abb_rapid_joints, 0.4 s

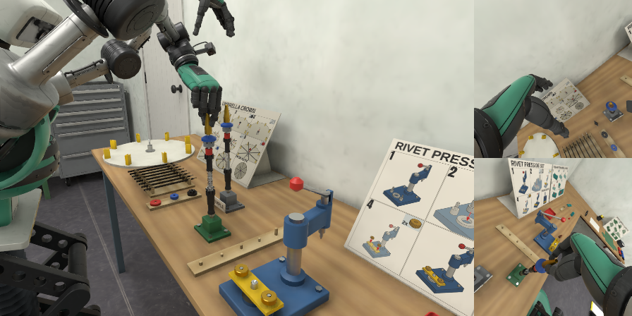R joints 141 16 -113 95 -75 108 -44, 478 -83 315, 0 -1 -100, 31 -95 1, 4, tips 16 33 125, 16 58 126, 7 45 63, -10 43 56, -22 41 51. L joints 113 12 -31 58 37 -115 21, 600 158 534, 0 0 -100, -100 0 0, 96, tips 15 12 123, 21 -106 124, 4 -106 125, -13 -107 122, -28 -104 102. Torso joints 211. Base. Camera 211 -779 468, 42 85 -32, 90 -45 -1
T_ROB_R: MoveAbsJ [141.4,16.5,-113.5,95.0,-75.4,107.6,-43.8], vmax, fine, tool0;
T_ROB_R: g_MoveTo 3.7;
T_ROB_R: Set_thumb [15.8,32.8,124.6];
T_ROB_R: Set_index [15.8,57.5,125.6];
T_ROB_R: Set_middle [6.7,45.4,63.3];
T_ROB_R: Set_ring [-9.7,42.9,56.2];
T_ROB_R: Set_little [-22.0,41.3,50.8];
T_ROB_L: MoveAbsJ [112.9,11.6,-30.9,58.3,36.6,-115.4,20.9], vmax, fine, tool0;
T_ROB_L: g_MoveTo 96.0;
T_ROB_L: Set_thumb [15.0,12.0,123.1];
T_ROB_L: Set_index [21.1,-105.6,124.2];
T_ROB_L: Set_middle [4.0,-106.2,125.3];
T_ROB_L: Set_ring [-12.6,-106.9,121.5];
T_ROB_L: Set_little [-28.1,-104.4,102.2];
Set_torso [210.7];
Set_base [0.0,0.0,0.0];

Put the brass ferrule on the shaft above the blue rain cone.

T_ROB_R: MoveAbsJ [141.7,3.8,-127.4,72.5,-47.3,115.6,-13.3], vmax, fine, tool0;
T_ROB_R: g_MoveTo 0.0;
T_ROB_R: Set_thumb [17.3,46.8,120.4];
T_ROB_R: Set_index [17.7,45.2,121.7];
T_ROB_R: Set_middle [6.7,45.4,63.1];
T_ROB_R: Set_ring [-9.8,43.0,56.1];
T_ROB_R: Set_little [-21.8,41.3,50.7];
T_ROB_L: MoveAbsJ [112.8,11.6,-30.8,58.5,36.7,-115.4,21.0], vmax, fine, tool0;
Set_base [-0.1,0.1,0.0];
